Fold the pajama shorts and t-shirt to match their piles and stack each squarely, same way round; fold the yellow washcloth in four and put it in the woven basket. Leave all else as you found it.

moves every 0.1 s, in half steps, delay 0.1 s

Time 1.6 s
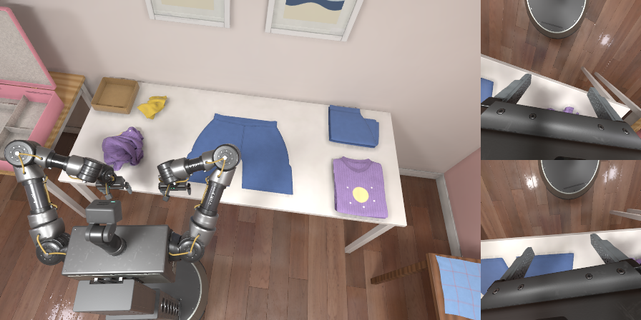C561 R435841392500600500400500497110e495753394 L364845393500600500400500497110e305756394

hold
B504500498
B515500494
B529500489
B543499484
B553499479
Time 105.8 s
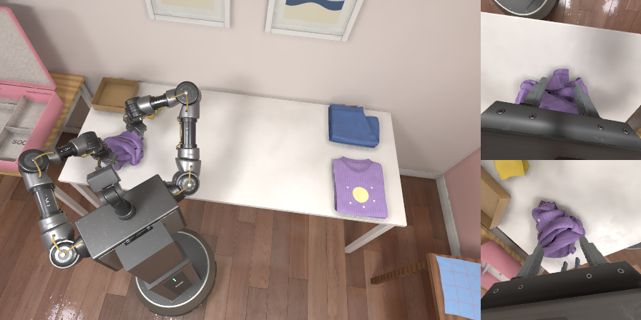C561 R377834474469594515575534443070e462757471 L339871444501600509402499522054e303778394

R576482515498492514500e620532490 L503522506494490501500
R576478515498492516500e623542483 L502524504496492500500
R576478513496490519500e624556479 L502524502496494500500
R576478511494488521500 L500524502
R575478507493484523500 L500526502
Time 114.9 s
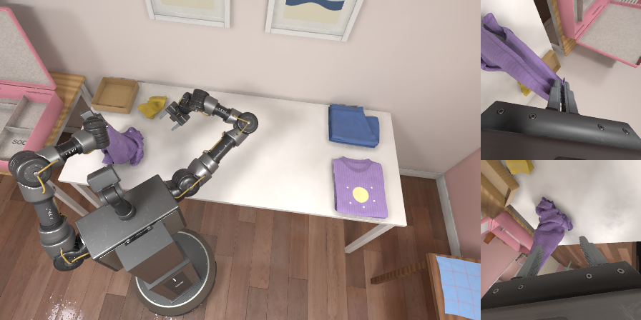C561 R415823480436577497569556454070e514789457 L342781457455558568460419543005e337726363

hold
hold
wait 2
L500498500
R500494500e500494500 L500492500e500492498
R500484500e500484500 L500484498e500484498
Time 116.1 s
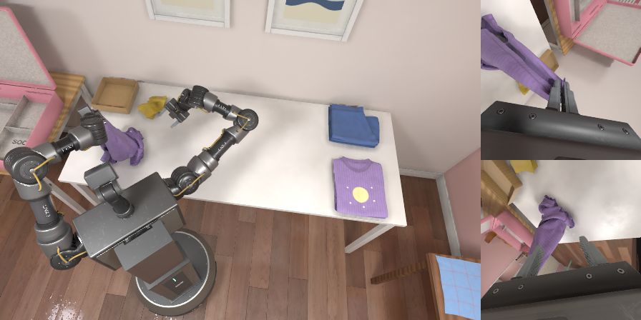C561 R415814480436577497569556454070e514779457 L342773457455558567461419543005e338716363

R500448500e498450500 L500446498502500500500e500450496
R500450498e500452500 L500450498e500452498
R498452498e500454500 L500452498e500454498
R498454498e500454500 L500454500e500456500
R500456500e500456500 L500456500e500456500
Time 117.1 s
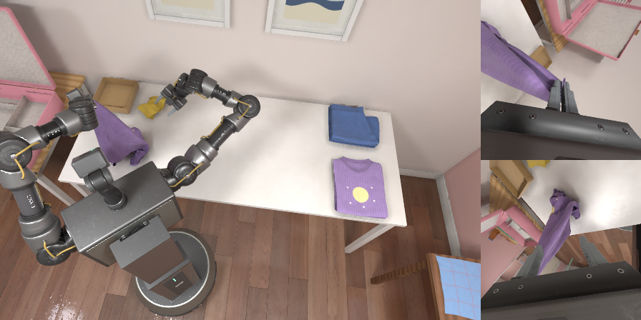C561 R415792480436577497569556454070e514759457 L342750457455558568461419543005e338696362

R500456500e500456500 L500456498e500456500
R500458500e500456500 L500456500e500456500
R500456500e500456500 L500454500e500456500
R500456498e500456500 L500456500e500456500
R500454498e500456500 L500456498e500456500
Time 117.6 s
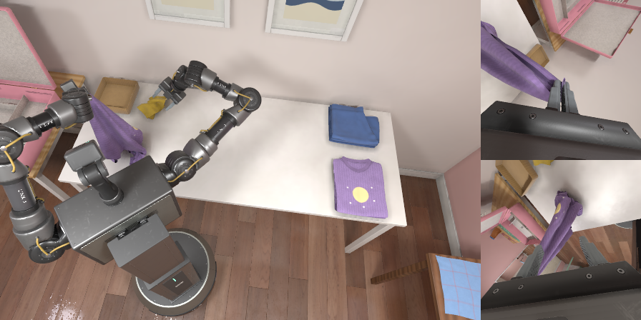C561 R415781480436577497569556454070e514747457 L342739457455558568461419543005e338685363

R500456498e500456500 L500456498e500456500
R500456500e500456500 L500456498e500456500
R500456500e500456500 L500454498e500456500
R500456500e500456500 L500454500e500456500
R500456498e500456500 L500454500e500456500
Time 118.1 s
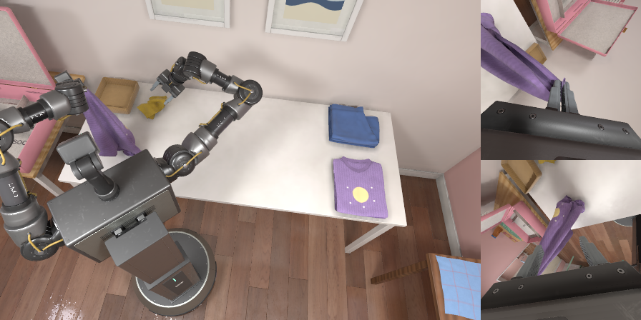C561 R415770480436577497569556454070e514736457 L342728456455558568461419543005e338674363

R500458498e500458500 L500460498e500456500
R500466498e502462500 L500468498e498458502
R500478500e502470500 L498476498e498468504
R500490500 Le500484502
L500496500
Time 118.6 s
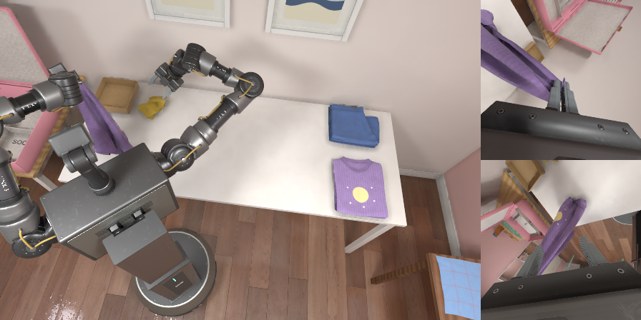C561 R415761479436577497569556454070e514727457 L342719456455558568461419543005e337663363

R500498500
hold
hold
hold
hold
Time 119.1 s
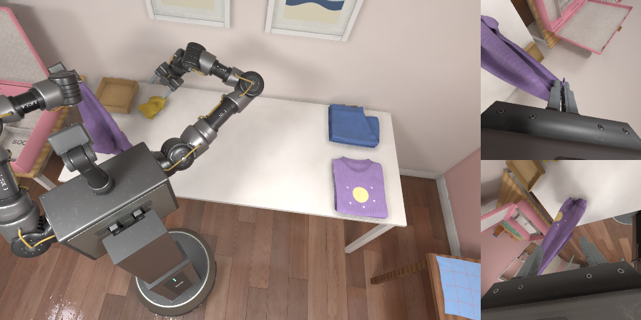C561 R415761480436577496569556454070e514726457 L342719457455558568461419543005e337663363

hold
hold
hold
hold
hold
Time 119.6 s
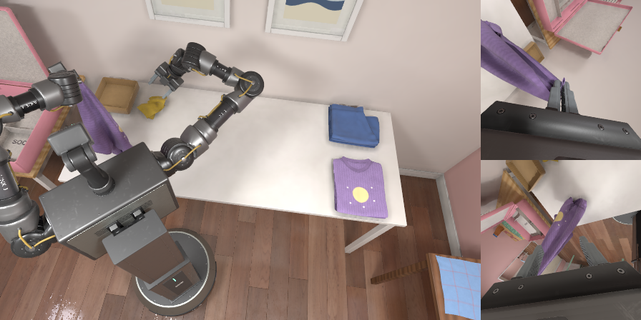C561 R415760480436577497569556454070e514726457 L342719457455558568461419543005e338663363

hold
hold
hold
hold
hold
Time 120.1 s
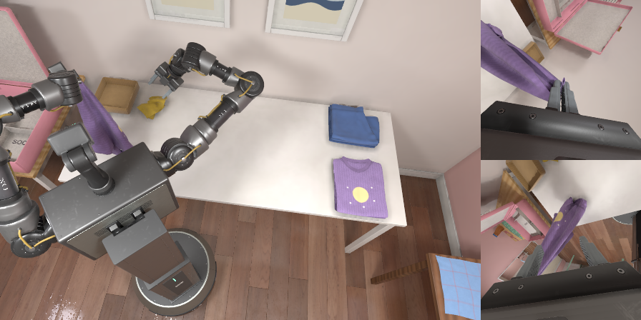C561 R415760480436577497569556454070e514726457 L342719457455558568461419543005e338663363

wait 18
R500488500e500490500 L500488498e500488500
R500472500e500472500 L500472498e500472500
R498458498e500458500 L500456498e500458500
R498452496e498454500 L500450498e500454500
R500456498e500456500 L500454498e500456500
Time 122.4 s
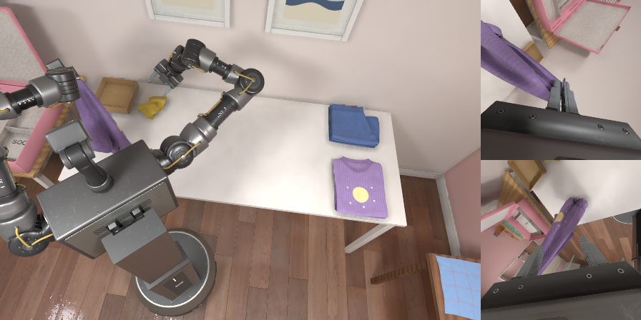C561 R415756480436577496569556454070e514722457 L342714457455558568461419543005e337658363

R500468500e500466500 L500468500e500464502
L500486500
hold
hold
hold
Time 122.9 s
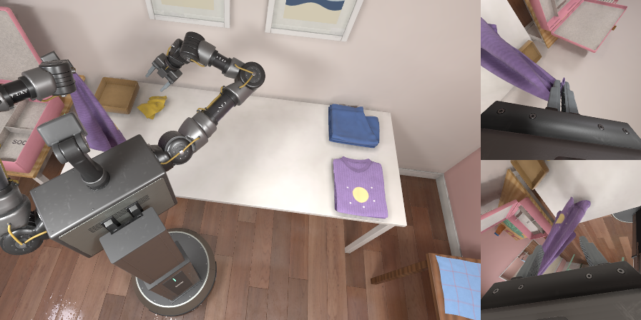C561 R415749480436577497569556454070e514715457 L342707456455558568461419543005e337652363

hold
hold
R500498498
hold
hold
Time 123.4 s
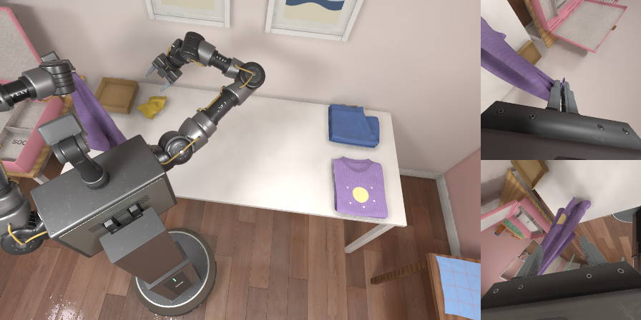C561 R415749480436577497569556454070e514715457 L342707456455558568461419543005e337652363

B500500497
B500500491
B500500484
B500500477
R504500498 B500500472
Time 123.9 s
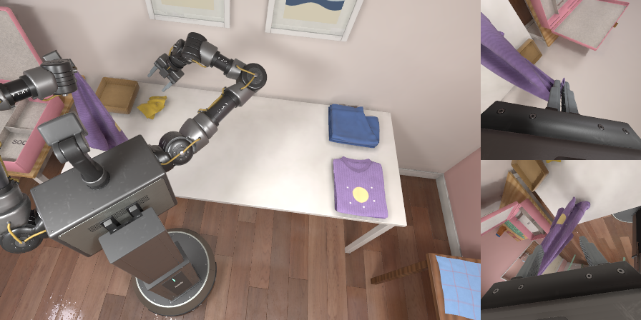C561 R418749480436577498568556453070e517715455 L344707458456558569461419544005e338652365

B500500466
L502498500 B500500461
R502498500 L502498500 B500500454
B500500450
B500500445
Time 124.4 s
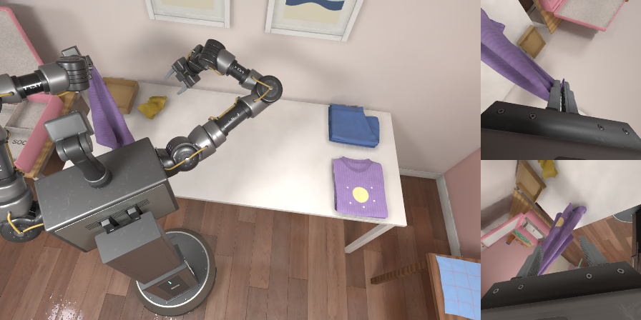C561 R437749477436577506561556444070e532715439 L361707465466558574468419548005e342652374

B500500440
B500500435
B500500431
R502500498 L502498498 B500500427
B500500424
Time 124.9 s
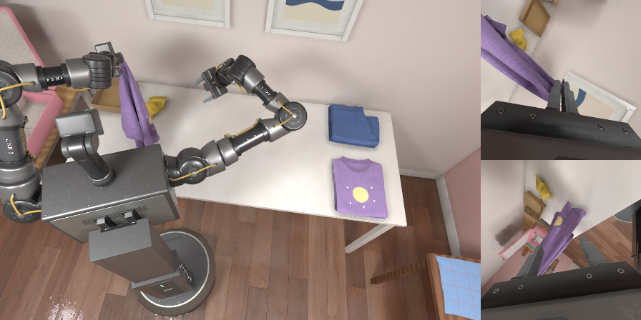C561 R471749465440577522545556430070e555715401 L395707473485558580481419555005e355652390

L502498498500502500500 B500500421
B500500418
B500500416
B500500414
B500500412
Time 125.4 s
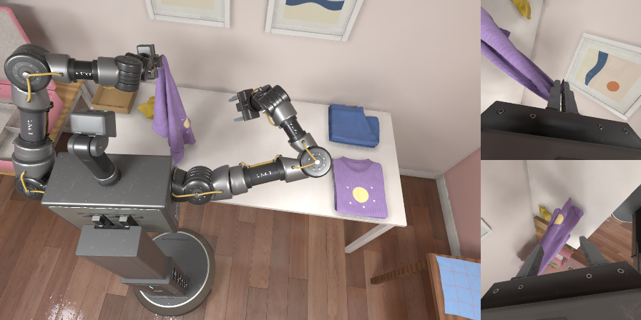C561 R506749440449577539523556420070e567715354 L435707471510558581498419558005e373652404

B500500411
B500500413
R498498498 B500500411
B500500412
B500500413
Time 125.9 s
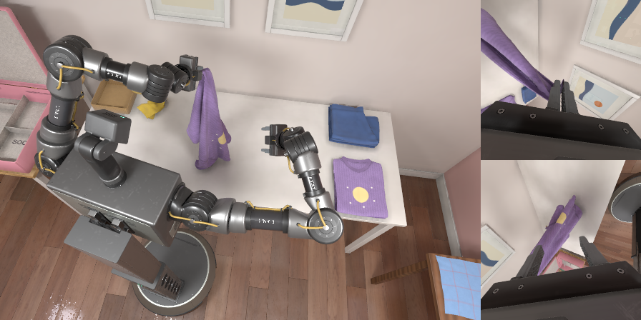C561 R532749408462577552499556417070e566715312 L473707457533558575515419556005e391652410

B500500415
B500500415
B500500419
B500500421
B500500425
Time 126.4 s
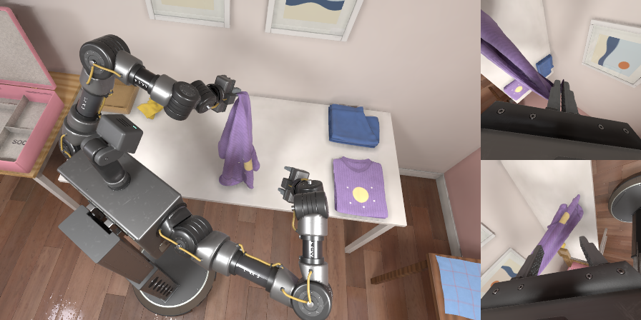C561 R547749366480577561473556421070e551715265 L506707431554558561532419549005e414652412

B500500429
B500500432
R498500502 B500500436
B500500441
L498500502 B500500445
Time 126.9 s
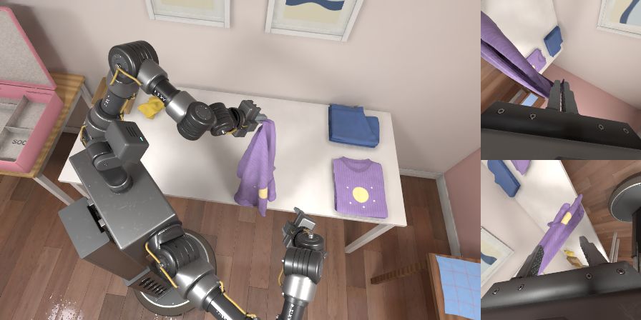C561 R550749329496577564454556431070e527715230 L527707402568558545543419539005e433652407

R498498502 B500500451
B500500456
B500500462
B500500468
R500500502 B500500474
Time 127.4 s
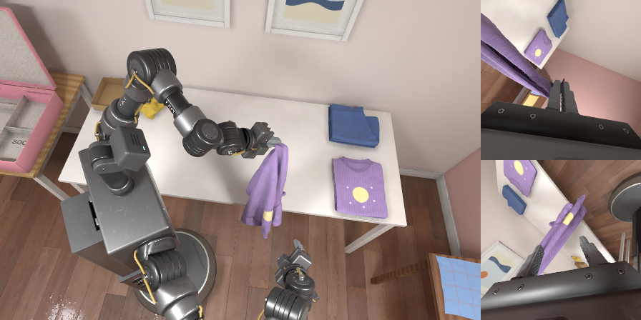C561 R546749303509577564442556441070e504715209 L537707379575558531550419530005e447652401

R500500504 L498498504 B500500480
B500500486
L498500504 B500500492
B503500497
L498500502500498500500 B511500500
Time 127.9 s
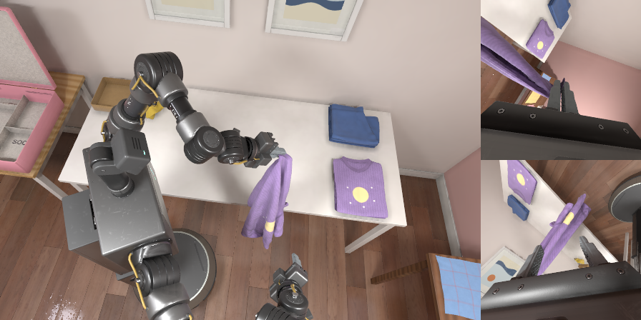C561 R544749295512577563439556444070e498715205 L539707372577558527551419527005e450652400

B524500501
B537500500
B548500500
B557500500
B563500500
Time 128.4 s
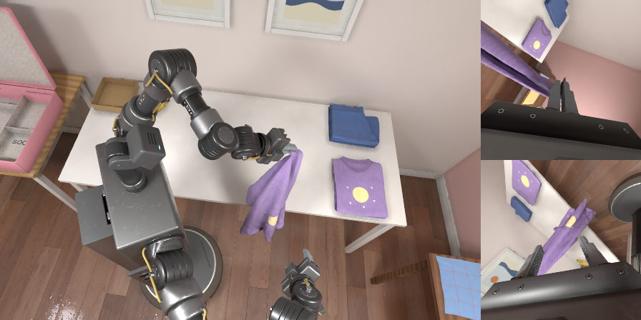C561 R559749301513577563439556444070e517715212 L554707378577558528551419528005e469652407

B565500500
B564500500
B558500499
B552500499
B541500499
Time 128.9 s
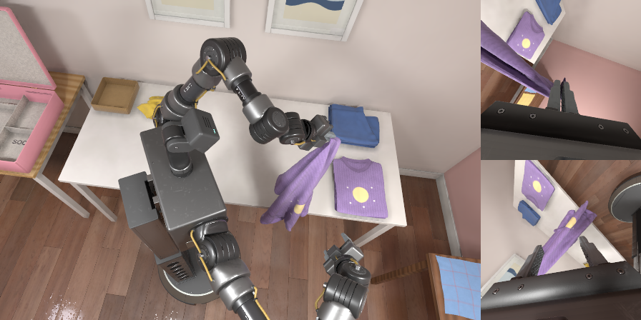C561 R590749314512577563438555444070e546715224 L586708391577558527551419528005e498652419

B529500500
B515500500
B504500503
B500500509
B500500519
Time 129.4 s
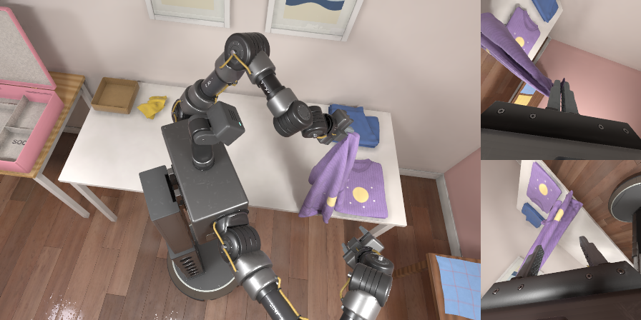C561 R600749318512577563439555444070e555715228 L596708395577558528551419528005e505652422

B500500529
R509502509 L507504509 B499500538
L507504511 B500500547
R501500506 B500500555
R494498503 B500500561
